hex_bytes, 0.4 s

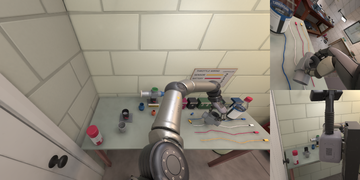R 508 527 355, 1 100 2, 53 1 -85, 40, tips 14 12 105, 19 65 105, 2 66 105, -10 59 102. Base. Head -57 41. Camera 641, 0 66 75, 100 0 0

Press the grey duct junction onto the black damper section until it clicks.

4E05AE7468598C0D2CAE9800800800800800800800800800800800800800800800800800
